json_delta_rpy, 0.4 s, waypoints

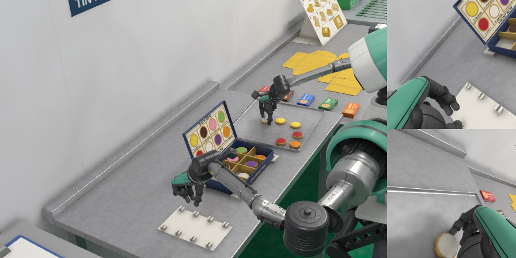R 585 -351 19, 0 0 -100, 77 -64 0, 25, tips 15 19 124, 15 75 125, 6 44 70, -10 40 62, -21 39 56. L 486 359 130, 0 -1 -100, -93 36 -1, 14, tips 15 -32 124, 23 -62 126, 7 -61 125, -10 -40 66, -21 -39 59. Base. Camera -230 1365 1089, 49 -71 -50, -84 -53 -7

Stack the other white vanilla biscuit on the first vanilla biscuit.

{"right": {"position": {"x": -8.2, "y": 35.0, "z": 30.6}, "grip": 0.11, "thumb": {"thumb_x": 0.0, "thumb_y": 6.0, "thumb_z": -0.9}, "index": {"index_x": -0.1, "index_y": -6.1, "index_z": -0.9}, "middle": {"middle_x": 0.0, "middle_y": 0.0, "middle_z": -3.0}, "ring": {"ring_x": 0.0, "ring_y": 1.0, "ring_z": -2.4}, "little": {"little_x": 0.2, "little_y": 1.0, "little_z": -1.3}}, "left": {"position": {"x": 0.1, "y": 0.0, "z": 0.1}, "thumb": {"thumb_x": 0.1, "thumb_y": -0.1, "thumb_z": 0.0}, "index": {"index_x": 0.0, "index_y": 0.4, "index_z": 0.1}, "middle": {"middle_x": 0.0, "middle_y": -0.1, "middle_z": 0.0}, "ring": {"ring_x": 0.0, "ring_y": 0.1, "ring_z": -0.2}, "little": {"little_x": 0.2, "little_y": 0.0, "little_z": 0.0}}, "base": {"forward": 0.0, "left": -0.1, "turn_left": 0.0}}
